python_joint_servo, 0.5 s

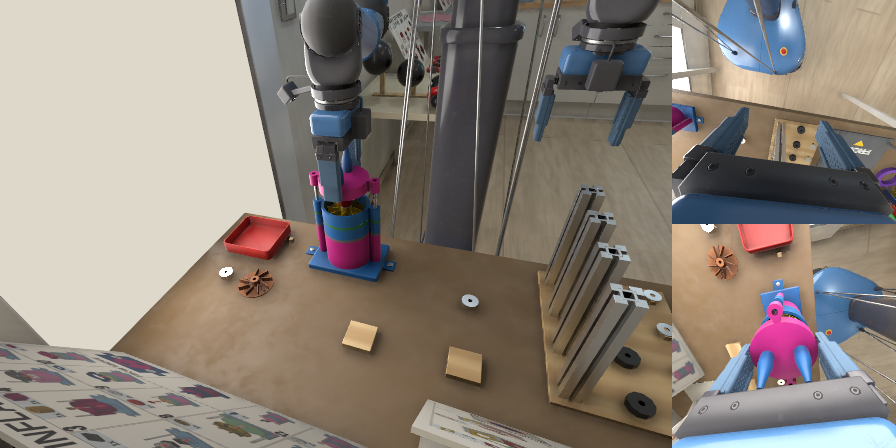R joints -10 -10 113 0 -103 -80, 368 -167 178, 0 0 -100, -100 0 0, 83. L joints -19 -35 137 0 -102 19, 213 171 215, 0 0 -100, 0 100 0, 94. Torso joints 824. Base. Camera 830 22 462, -73 -33 -60, -36 93 -8
right.servo_j([-0.167, -0.174, 1.977, -0.002, -1.801, -1.400])
right.gripper.move(0.083)
left.servo_j([-0.325, -0.614, 2.391, 0.000, -1.777, 0.325])
left.gripper.move(0.094)
torso.move(0.824)
base.move(0.000, 0.000, 0.000)

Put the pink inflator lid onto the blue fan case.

right.servo_j([-0.166, -0.178, 1.941, -0.002, -1.760, -1.401])
right.gripper.move(0.079)
